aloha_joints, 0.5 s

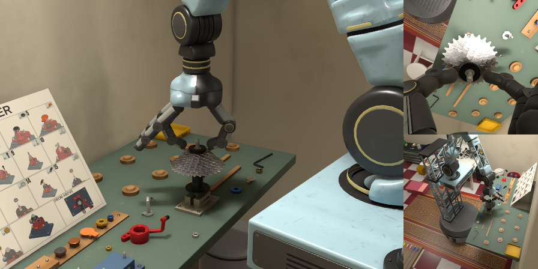R joints -4 18 -14 131 9 31 -53, 527 -73 147, 0 0 -100, 81 58 0, 43, tips 0 -34 158, 30 125 157, 0 32 161, -30 125 157. Torso joints 510. Camera -206 791 618, 60 -72 -36, -77 -64 0
[-0.067, 0.321, -0.250, 2.282, 0.148, 0.549, -0.921, 0.28, 0.000, -0.034, 0.158, 0.030, 0.125, 0.157, 0.000, 0.032, 0.161, -0.030, 0.125, 0.157, 0.510]

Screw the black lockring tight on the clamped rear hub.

[0.103, 0.313, -0.059, 2.282, 0.036, 0.544, -1.581, 0.29, 0.000, -0.034, 0.158, 0.030, 0.125, 0.157, 0.000, 0.033, 0.160, -0.030, 0.125, 0.157, 0.510]
